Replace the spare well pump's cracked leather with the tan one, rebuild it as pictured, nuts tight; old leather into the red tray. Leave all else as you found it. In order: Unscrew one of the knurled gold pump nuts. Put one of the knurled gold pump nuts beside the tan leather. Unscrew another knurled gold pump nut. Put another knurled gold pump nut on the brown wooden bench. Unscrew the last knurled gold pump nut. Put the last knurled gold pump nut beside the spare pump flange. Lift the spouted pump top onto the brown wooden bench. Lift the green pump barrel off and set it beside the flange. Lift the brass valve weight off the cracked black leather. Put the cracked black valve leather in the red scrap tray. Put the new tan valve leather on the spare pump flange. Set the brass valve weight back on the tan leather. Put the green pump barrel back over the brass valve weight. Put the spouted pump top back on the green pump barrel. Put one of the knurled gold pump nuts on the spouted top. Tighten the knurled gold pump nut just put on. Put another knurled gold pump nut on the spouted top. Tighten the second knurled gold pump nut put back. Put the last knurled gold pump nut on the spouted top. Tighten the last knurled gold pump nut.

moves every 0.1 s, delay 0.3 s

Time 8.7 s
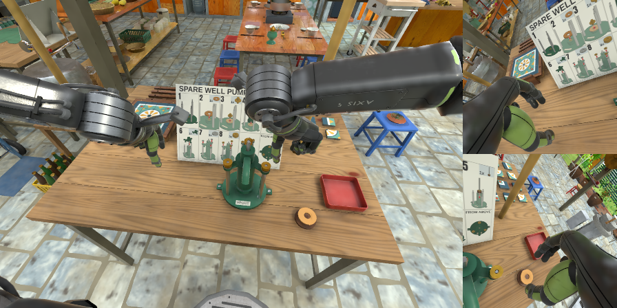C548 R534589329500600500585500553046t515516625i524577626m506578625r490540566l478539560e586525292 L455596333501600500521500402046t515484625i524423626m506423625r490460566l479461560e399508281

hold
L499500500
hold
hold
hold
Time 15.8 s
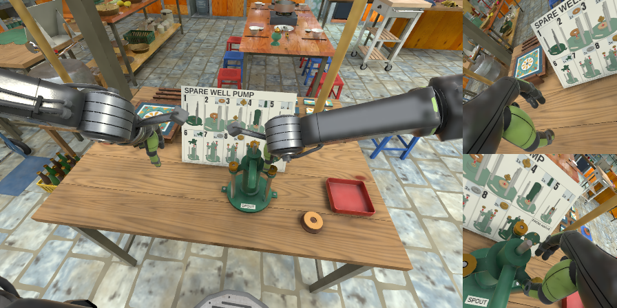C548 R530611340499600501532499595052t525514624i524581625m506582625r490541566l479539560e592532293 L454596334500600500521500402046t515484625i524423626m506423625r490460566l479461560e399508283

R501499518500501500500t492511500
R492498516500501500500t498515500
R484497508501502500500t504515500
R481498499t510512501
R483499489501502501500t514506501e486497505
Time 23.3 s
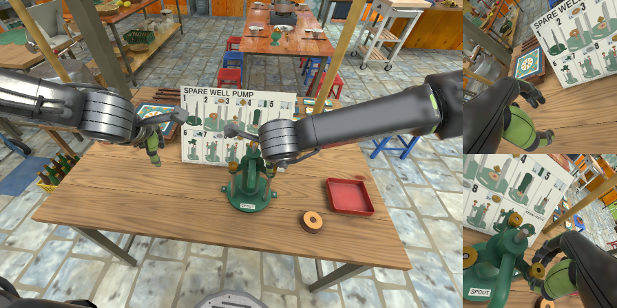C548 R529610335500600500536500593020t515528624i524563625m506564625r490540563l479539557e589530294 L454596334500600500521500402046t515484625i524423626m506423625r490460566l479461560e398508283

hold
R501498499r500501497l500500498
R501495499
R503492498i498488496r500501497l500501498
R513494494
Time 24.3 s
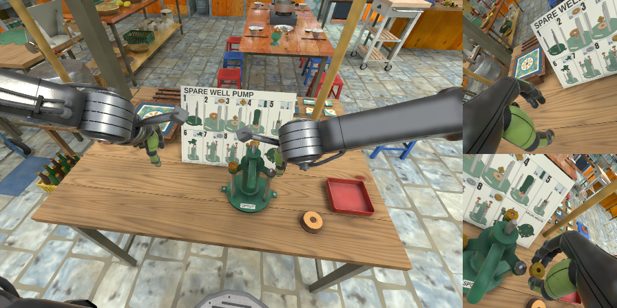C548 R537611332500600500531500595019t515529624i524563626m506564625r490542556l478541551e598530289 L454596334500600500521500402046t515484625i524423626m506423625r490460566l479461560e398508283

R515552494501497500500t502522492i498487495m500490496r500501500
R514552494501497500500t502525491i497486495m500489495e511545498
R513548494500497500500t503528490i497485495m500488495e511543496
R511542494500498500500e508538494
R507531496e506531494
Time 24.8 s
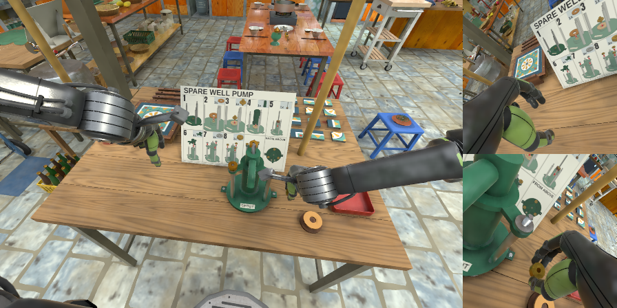C548 R547638328499600500524500597019t514529624i524562625m506564625r490543556l478542551e605549288 L454596334500600500521500402046t515484625i524423626m506423625r490460566l479461560e398508283

R503521498501499500500i498484494e504523495
R502513499t503524492i498486495m500489496e501512498
R501510499t502519494i498489496m500491497r500500499
hold
R500501499
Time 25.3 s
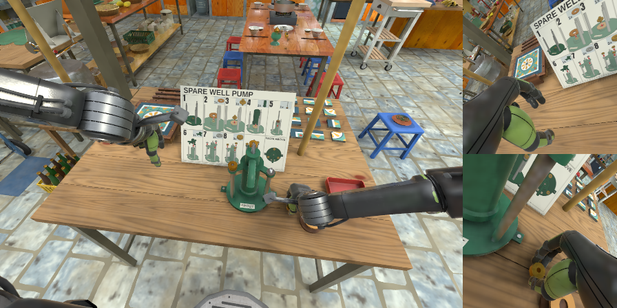C548 R550654326500600500522500598019t514529624i525562626m506564625r490543556l478542551e607563286 L454596334500600500521500402046t515484625i524423626m506423625r490460566l479461560e398508283

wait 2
Rt501510497i499494498m500495498
R500497499t500500501i500499500m500499500
R500489499t500498500i500502500m500502500
R501479499500501500500t500497500i500505500m500505500
R505466496500504500500t500492499i500513500m500511500r500499502l500499501
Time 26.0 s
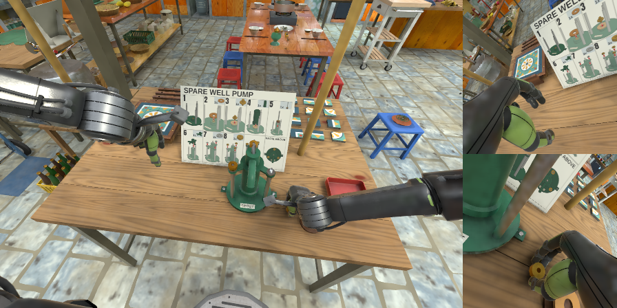C548 R550656326500600500522500598020t514528624i524562626m506564625r490543556l478542551e607564286 L454596334500600500521500402046t515484625i524423626m506423625r490460566l479461560e398508283

R509457494500507500500t501488500i500515500m500513500r500498506l501497503
R513452493500510500500t501492500i500510500m500509500r500499504l501498505
R514451492499511500500m500503500r500497504
R513455492499510500500r500499505l500500502
R511461493500508500500i499499500l500501503e508476488
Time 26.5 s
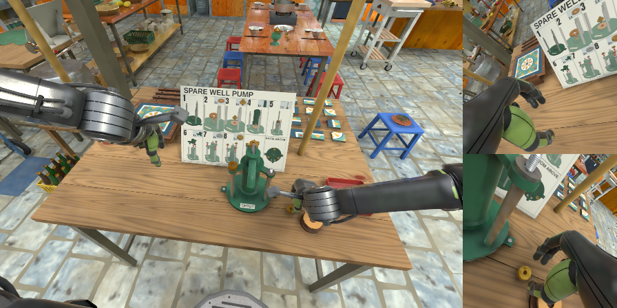C548 R553640325500600501529499596044t514517625i524576626m506576625r490541559l478540553e612553282 L454596334500600500521500402046t515484625i524423626m506423625r490460566l479461560e398508283

R509467495500507500500
R507473495499506500500r500500502l500500503
R504484497499504500500r500500501
hold
hold
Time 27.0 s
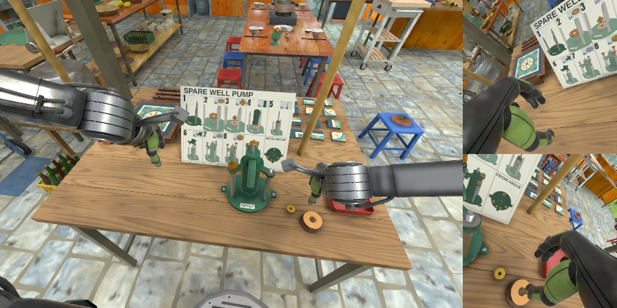C548 R559619322499600501544500590046t515516624i523577626m506577625r490540565l478540558e617542275 L454596334500600500521500402046t515484625i524423626m506423625r490460566l479461560e398508283

R500500499l501500501
hold
L499498499
L496497500501499500500
L492496501501498500500
L487495502501496500500
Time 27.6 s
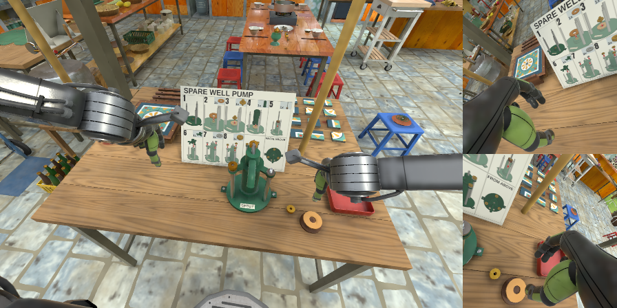C548 R560617322499600500546500589046t515516624i523577626m506577625r490540566l479539560e617542275 L454596334500600500521500402046t515484625i524423626m506423625r490460566l479461560e398508283

L483493503502495499500e491501488
L480492503502495499500e489501485
L476491502502494499500e487503483
L473491502503493499500e485505481
L471491501503492498500e484507479
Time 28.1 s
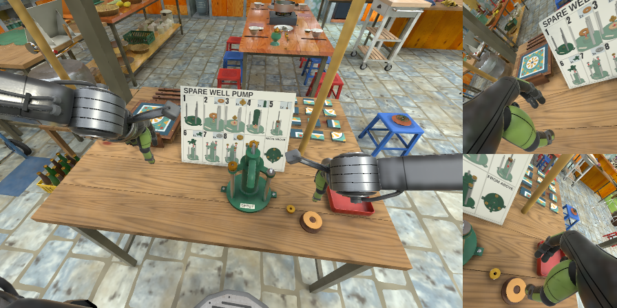C548 R560617322499600500546500589046t515516624i523577626m506577625r490540566l479539560e617542275 L447594336501600502527502404046t515484625i524423626m506423625r490460566l479461560e393509277

L471492500502491498500
L470494499502491497500
L471497498502492496500e480518477
L473499496501492495500e482520478
L476502495501493494500e483523479
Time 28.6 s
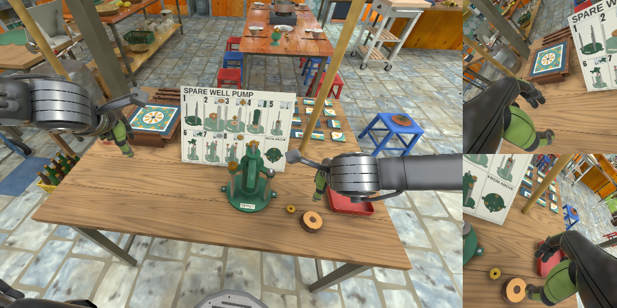C548 R560617322499600500546500589046t515516624i523577626m506577625r490540566l479539560e617542275 L433590338504600507540505408046t515484625i524423626m506423625r490460566l479461560e383515266

L481506495500494493500e482529481
L487508495500496492500e484533484
L493511496499497492500e486534489
L500513498499499491500e489537494
L507515499499501491500e491539498
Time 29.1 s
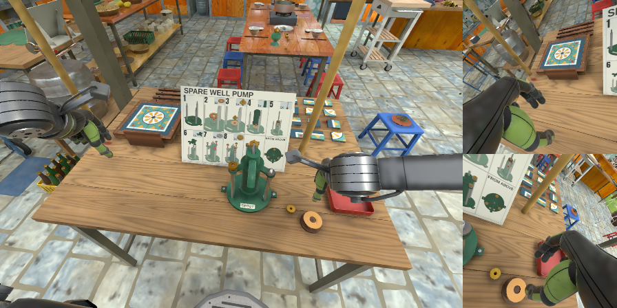C548 R560617322499600500546500589046t515516624i523577626m506577625r490540566l479539560e617542275 L421591336515598509552500414046t515484625i524423626m506423625r490460566l479461560e374529255

L516516500499503491500e493541503
L523514502499506492500e497540511
L530513504498508493500e501540516
L536510505499510493500e504536522
L541508505500512494500e507530525
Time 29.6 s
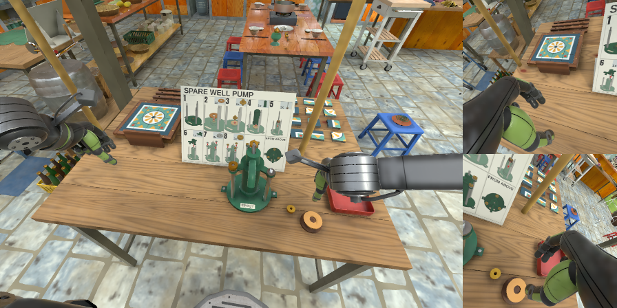C548 R560617322499600500546500589046t515516624i523577626m506577625r490540566l479539560e617542275 L423599336530595508551491414046t515484625i524423626m506423625r490460566l479461560e370545254

L546504504500514496500e510524530
L548501503501515498500e514521534
L548498503502516499500e516514535
L548496501502517501500e519508537
L546494500503517503500e519502536
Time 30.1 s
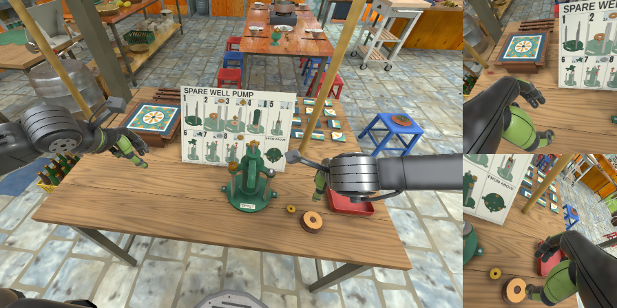C548 R560617322500600500546500589046t515516624i523577626m506577625r490540566l479539560e617542275 L446604338541591497528484405046t515484625i524423626m506423625r490460566l479461560e374565270

L544493498504516504500e521498535
L541493497504516505500e521494533
L537492496504516507500e520488531
L532492495505515508500e521486528
L528492495506513508500e519484524
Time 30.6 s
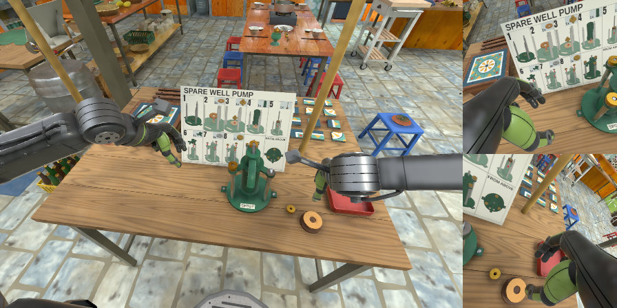C548 R560617322499600500546500589046t515516624i523577626m506577625r490540566l479539560e617542275 L470602339535593490499489401046t515484625i524423626m506423625r490460566l479461560e384566288

L524493496505512508500e521483522
L520494496505511509500e518482519
L516494497505510509500e517481516
L513495497505508508500e515482512
L510495497505507507500e514484510
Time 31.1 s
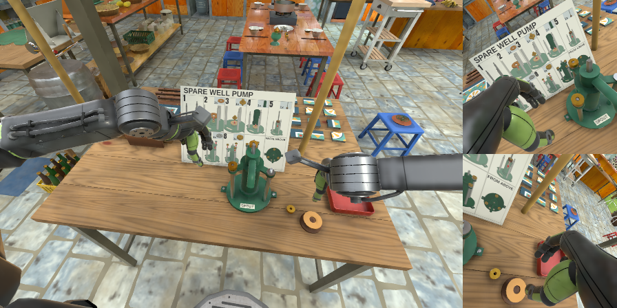C548 R560617322499600500546500589046t515516624i523577626m506577625r490540566l479539560e617542275 L485600337518598491474496403046t515484625i524423626m506423625r490460566l479461560e395557301

L508497497504506506500e513486508
L506496498503504505500e509487506
L504496499502503504500e506490504
L502498499502502503500e505495503
hold
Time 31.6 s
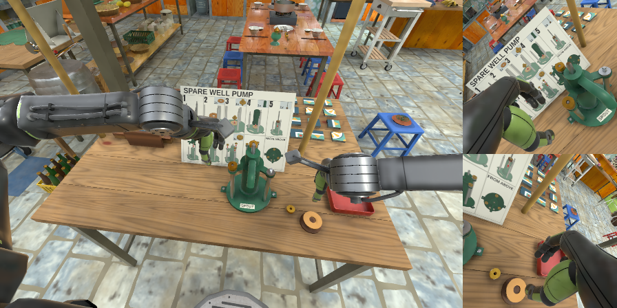C548 R560617322499600500546500589046t515516624i523577626m506577625r490540566l479539560e617542275 L490598336504600498462499408046t515484625i524423626m506423625r490460566l479461560e402548306

hold
hold
hold
L509506500
L519513500500501500500
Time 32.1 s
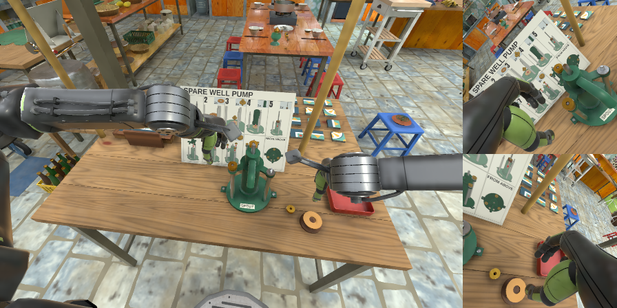C548 R560617322499600500546500589046t515516624i523577626m506577625r490540566l479539560e617542275 L491597336500600500459500409046t515484625i524423626m506423625r490460566l479461560e403547307

L522515501
L519513501
L515511500
L512508499
L507504499
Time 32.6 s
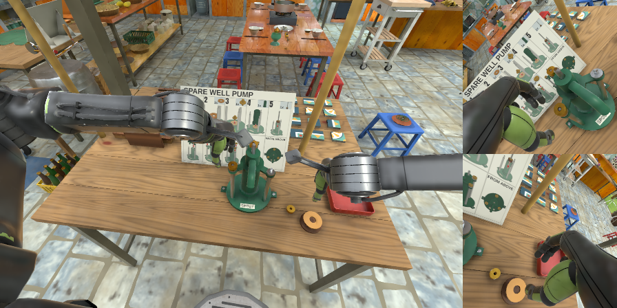C548 R560617322499600500546500589046t515516624i523577626m506577625r490540566l479539560e617542275 L497602337500600500458500409046t515484625i524423626m506423625r490460566l479461560e409549311

hold
hold
L499499499
hold
hold
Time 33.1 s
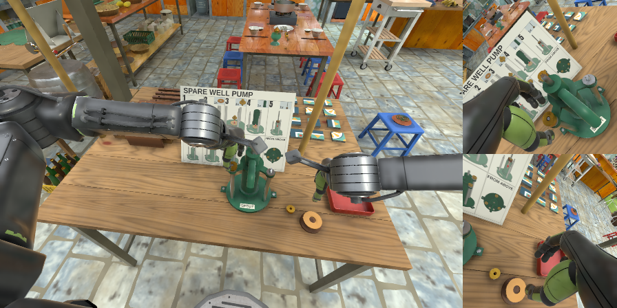C548 R559617322499600500546500589046t515516624i523577626m506577625r490540566l479539560e617542275 L502606337500600500459500409046t515484625i524423626m506423625r490460566l479461560e415552313

L499505499t500493500i500506500m500505500
L499511500
L499513500500499501500i500506500m500505500e503505502
L500510499t500495500i500507500m500505500e503502500
L500507499t500495500i500507500m500505500
L500505499i500507500m500505500
L500500499t500495500i500507500m500505500
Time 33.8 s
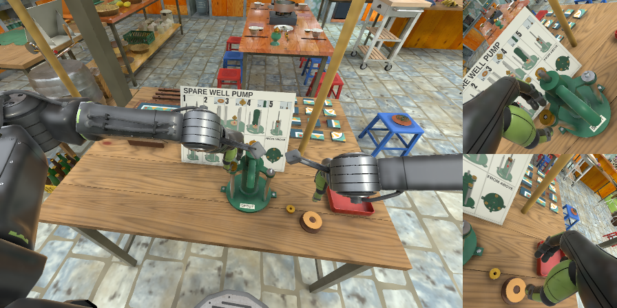C548 R560617322499600500546500589046t515516624i523577626m506577625r490540566l479539560e617542275 L502611337499600500459499409033t515477625i524430626m506428625r490460566l479461560e415554314

Lt500495499i500501499m500505500
Lt500499500m500505500
Lt500493498i499508498m500503499
Lt502480493i498515496m500508496r500500497l500500498
Lt503471489i497518495m500512494l501500497
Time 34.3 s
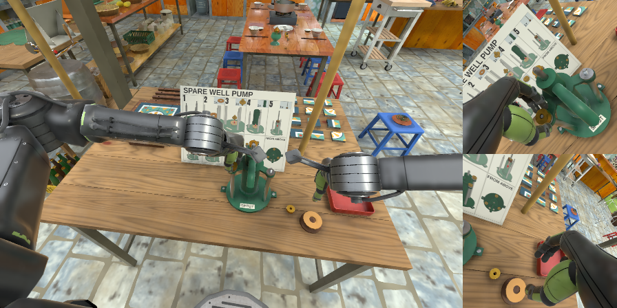C548 R559617322499600500546500589046t515516624i523577626m506577625r490540566l479539560e617541275 L502612337499600500459500409022t515472625i524436626m506434626r490460566l479461560e415554314

Lt502474491i497516495r500500497
Lt502475491r500500497l501499497
L499499499500498500500r500500497
L499499499500487500500t503472489i497518494m499512495r500500497l500500498
L499499499500473499500t503475491i497516495m499511496r500500497l500500498
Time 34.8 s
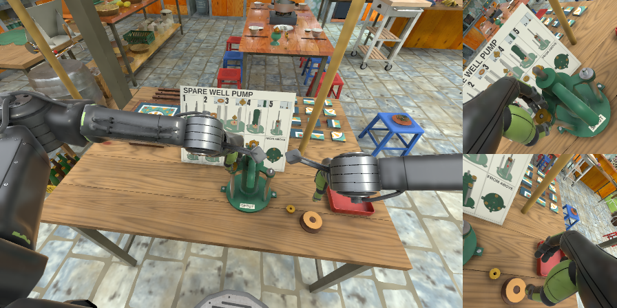C548 R559617322499600500546500589046t515516624i523577626m506577625r490540566l479539560e617541275 L502612337499600500459500409019t515470624i524437626m506435625r490460563l479461557e415554314

L499499499500459499500t504474490i497517494m499512495l500500498e536503513
L499499499500449500500t504472489r500499497l500499498
L499500498500445501500i497518493l500499498e554495512
Re498497502 L499500498500444500500t504471488m500513494e553477507
L498500498500445500500t505468486i496521492m500515493r499499499l500499499e551465502
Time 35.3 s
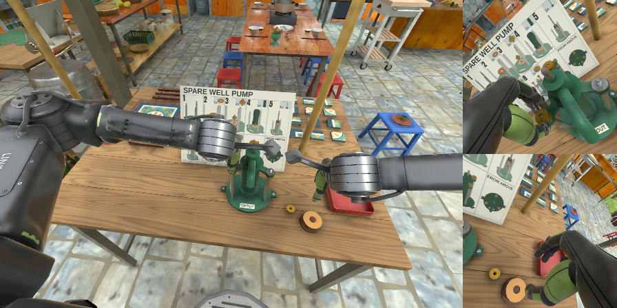C548 R559616322499600500546500589046t515516624i523577626m506577625r490540566l479539560e617541275 L502611337500600500504500400019t515470624i524437626m505435625r490460559l479460553e429555318

L498499497500448500500t506466485m500516493l500499499e544468498
L498499497500467501500i496521492r500499499
L498499497499488500500i495522491r500499499
hold
Le501498500
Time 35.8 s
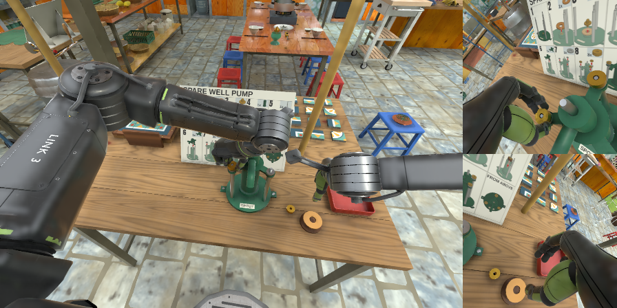C548 R559617321499600500546501589046t515516624i523577626m506577625r490540566l479539560e616541274 L502612337500600500582500442018t515469624i525437626m505436624r490459557l478459552e449544320

hold
hold
Lt500474490i498518494m500510496r500499500e501497499
L499499497t500491498i500506499m500504499
L499499498t500501500i500499500m500499500r500501500e503494499
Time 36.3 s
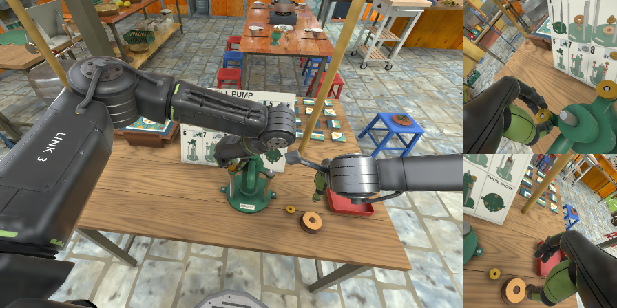C548 R559617321499600500546500589046t515516624i523577626m506577625r490540566l479539560e616541274 L502613337499600500588501452018t518470624i523437626m505437624r490458556l478458551e452544319

L498500499500502500500t500503500i499497500m500497500r500501500e501492499
L497500501500509500500t500505499i499495499m500495499e496493499
L496500503500516500500t498516499i500483498m500483500r500501504l501502502
L495499504500519499500t497519499i500483498l501503503
L495499504500519499500t497514500i500488499m501489501r500501507l500501504
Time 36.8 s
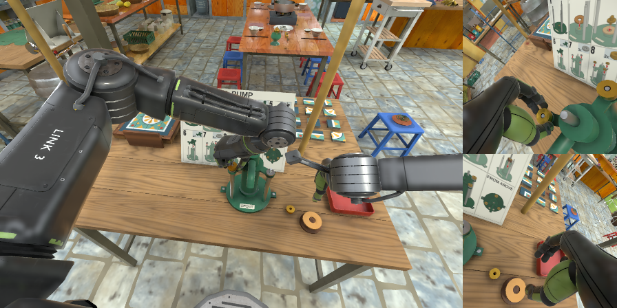C548 R559617321499600500546500589046t515516624i523577626m506577625r490540566l479539560e616541275 L501613337499600500586501450024t518473624i523434627m505435625r490458556l478458551e452540319

L495499505500515500500t498504500i500497500l500501503
L495499507500510500500r500500504
L498499512500506500500t500497501l500500502
L501499516i500501500r500500502l500500502e501499500
L497499517500501500500r500500502e499497499
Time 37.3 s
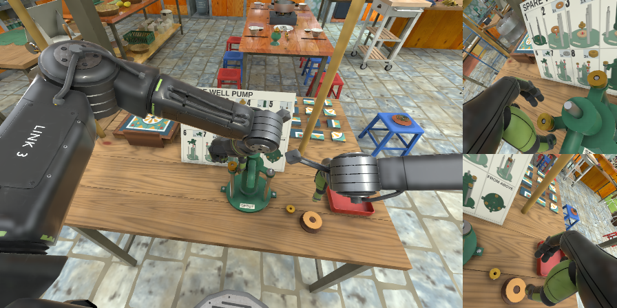C548 R559617322499600500546500589046t515516624i523577626m506577625r490540566l479539560e616541275 L500612340499600500567500426057t515490624i523418625m506419625r490460563l478461555e445538319

L489498516501501500500t502493500l500500502e492498499
L483498509501501500500t500491500
L480499500500501500500t498489500l501500502
L483500489500502500500t494491499
L487500482t489491499
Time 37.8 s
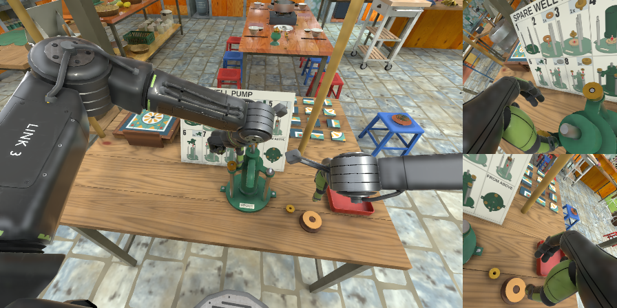C548 R559617322499600500546500589046t515516624i523577626m506577625r490540566l479539560e616541275 L497612348499600500563500423060t519494625i523419625m506419625r490460566l478461558e441537318

L498500480500502500500t487500499
L509500482500502500500t490506500
L517500489499503500500t494510501
L520500499t498513501
L517500508500502500500t503513502
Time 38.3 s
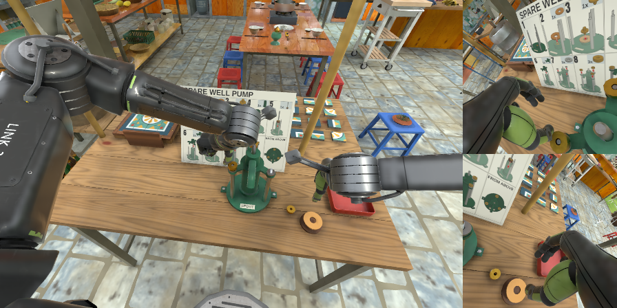C548 R560617321499600500546500589046t515516624i523577626m506577625r490540566l479539560e617541275 L494612343500600500562500421042t513476623i523419625m506419625r490460566l479461560e439536318

L511499515t509509502
L501499517501501500500t513502502e501499500
L491499516t513495501e493497499
L483499509501501500500t510490501
L479499500500501500500t504487500
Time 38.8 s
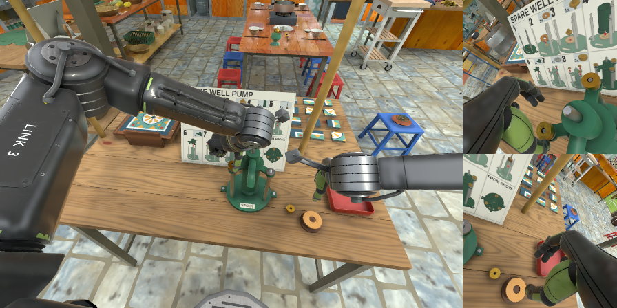C548 R559617322499600500546500589046t515516624i523577626m506577625r490540566l479539560e616541275 L500612345499600499558500419064t507498624i523419625m506419625r490460566l479461560e443537319

L482499490500501500500t497486500
L488499484500502500500t491488500
L496499481t486490500
L503499481499502501500t479495500
L509499486499503501500t475501501
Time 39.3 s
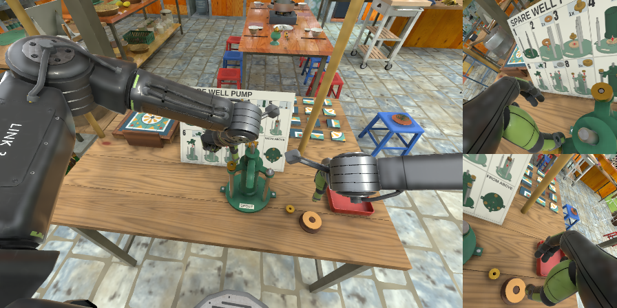C548 R559617321499600500546501589046t515516624i523577626m506577625r490540566l479539560e616541274 L494612346500600500557500418056t534489624i523419625m506419625r490460566l479461560e436536317

L512499493499504501500t473508501
L510500501499504501500t473513501
L504500509t477511500e506501501
L496500515499502500500t481505498e498500500
L488500515500502500500e491499499
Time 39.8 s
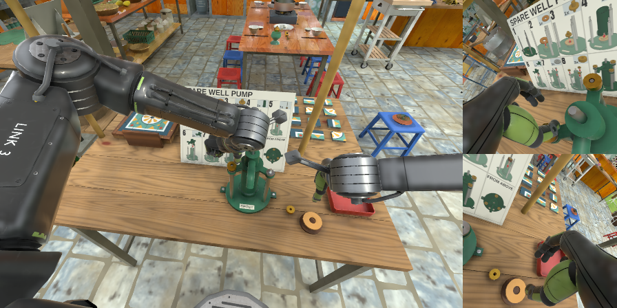C548 R559617321499600500546500589046t515516624i523577626m506577625r490540566l479539560e616541274 L500611342500600500555501416048t523481624i523419625m506419625r490460566l479461560e442536318

L482500508500502500500
L477499500500502501500t489489499
L478500491500502501500t486486499
L482500484500503501500t481484498
L490500481t477481498
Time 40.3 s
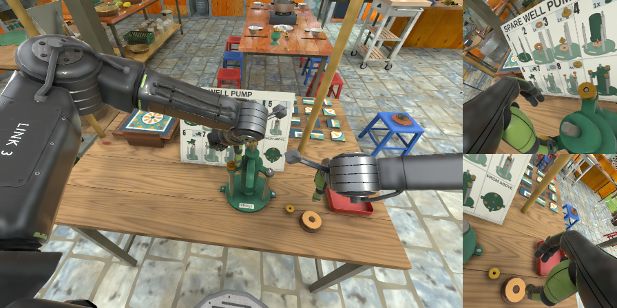C548 R559617322499600500546501589046t515516624i523577626m506577625r490540566l479539560e615541275 L498611349501600500553500415065t518499624i523419625m506419625r490460566l479461560e437536318

L498501481499504502500t473483498
L504501487t470486497
L507501496499504502500
L509499509500503500500t487487496
L509499516500503500500t496493498
